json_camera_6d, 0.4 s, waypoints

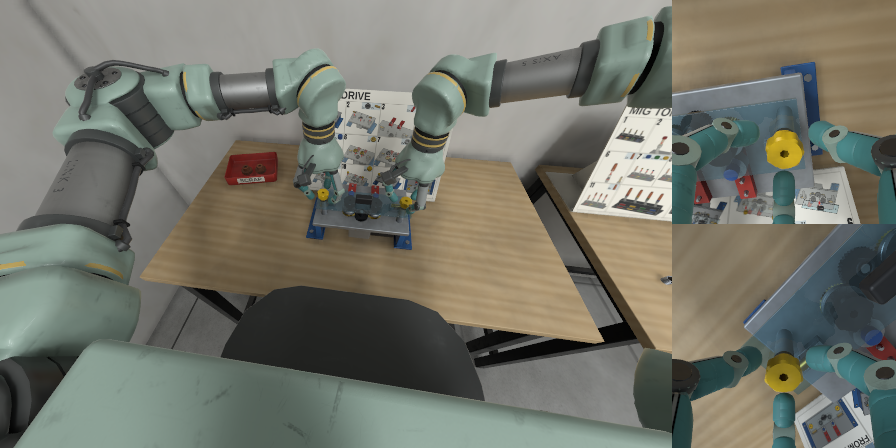R 167 -56 530, 1 60 80, -11 -79 60, 39, tips 0 -27 146, 24 14 147, -24 14 147. L -31 -78 546, 0 60 80, -97 19 -14, 43, tips 0 30 146, 26 -15 147, -25 -14 146. Base. Camera 542, 0 -60 -80
{"right": {"position": [0.167, -0.056, 0.530], "rotation": [-0.994, 0.091, -0.063, -0.111, -0.791, 0.602], "gripper": 0.039, "thumb": [0.000, -0.027, 0.146], "index": [0.024, 0.014, 0.147], "middle": [-0.024, 0.014, 0.147]}, "left": {"position": [-0.031, -0.078, 0.546], "rotation": [0.231, 0.776, -0.586, -0.973, 0.187, -0.136], "gripper": 0.043, "thumb": [0.000, 0.030, 0.146], "index": [0.026, -0.015, 0.147], "middle": [-0.025, -0.014, 0.146]}, "base": [0.000, 0.000, 0.000]}

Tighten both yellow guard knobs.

{"right": {"position": [0.166, -0.056, 0.529], "rotation": [-0.994, 0.087, -0.069, -0.111, -0.796, 0.595], "gripper": 0.023, "thumb": [0.000, -0.021, 0.145], "index": [0.018, 0.010, 0.145], "middle": [-0.016, 0.009, 0.145]}, "left": {"position": [-0.032, -0.077, 0.545], "rotation": [0.229, 0.777, -0.587, -0.973, 0.185, -0.135], "gripper": 0.020, "thumb": [0.000, 0.020, 0.146], "index": [0.016, -0.009, 0.146], "middle": [-0.017, -0.010, 0.146]}, "base": [0.000, 0.000, 0.000]}
